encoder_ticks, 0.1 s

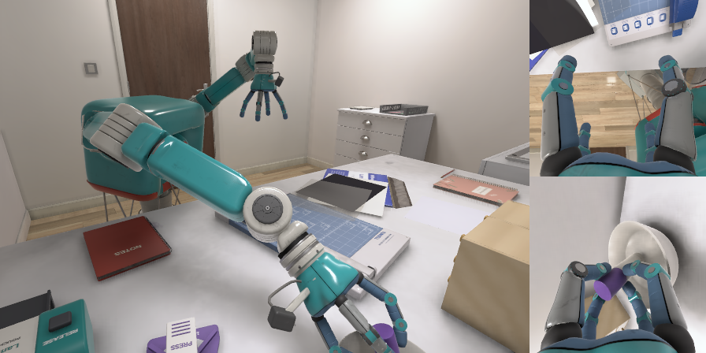R joints 96 63 -121 45 -96 19 100, 744 -620 76, 75 -38 -54, -2 81 -59, 26, tips 0 -21 122, 18 0 121, 0 18 121, -21 0 122. L joints 131 32 -82 72 -56 98 -20, 447 1 267, 0 0 -100, 0 -100 0, 126, tips 0 73 123, 73 0 123, 0 -73 123, -73 0 123. Torso joints 254. Camera 656 -879 376, -21 92 -34, 97 23 1
3142,2767,675,2557,959,2268,3185,26,0,-21,122,18,0,121,0,18,121,-21,0,122,3536,2407,1116,2867,1412,3162,1822,126,0,73,123,73,0,123,0,-73,123,-73,0,123,254

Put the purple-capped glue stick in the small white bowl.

3140,2770,721,2535,1067,2330,3048,11,0,-12,118,13,-4,119,-3,14,120,-9,-4,117,3536,2407,1116,2868,1412,3162,1822,126,0,73,123,73,0,123,0,-73,123,-73,0,123,254
